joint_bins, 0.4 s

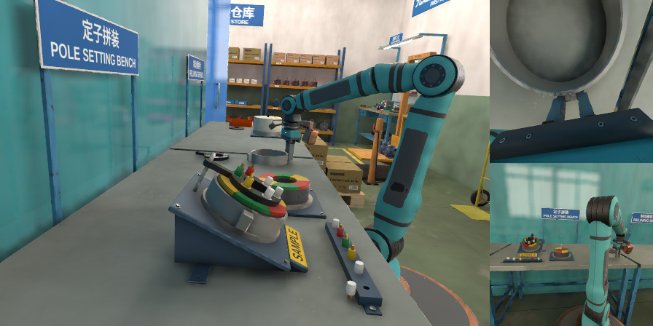R joints 24 -14 122 0 72 120, 461 -181 24, -1 -1 -100, 59 -81 0, 21. Base. Camera 139 1194 321, 35 -91 -23, -93 -37 6

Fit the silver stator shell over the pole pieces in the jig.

128 126 120 128 138 128 22 128 128 128
